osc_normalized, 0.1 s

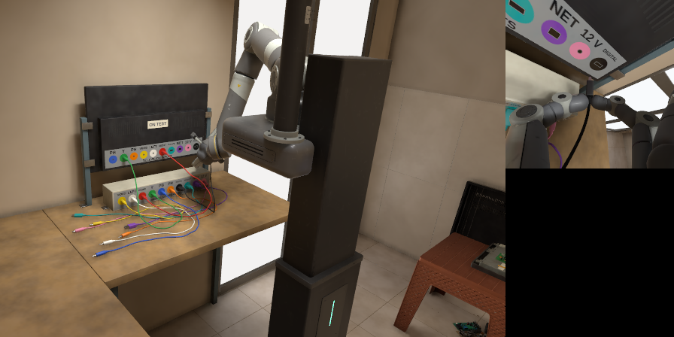R 681 -162 164, 85 -35 -40, -2 -77 64, 3, tips 0 -14 159, 30 124 157, 0 12 162, -30 124 157. Base. Camera -623 775 675, 69 -65 -33, -66 -74 8

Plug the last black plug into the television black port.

[-0.007, -0.004, 0.014, -0.101, -0.003, 0.011, 1.00, 0.000, 0.000, 0.000, 0.000, 0.000, 0.000, 0.000, 0.000, 0.000, 0.000, 0.000, 0.000, 0.000, 0.000, 0.000]
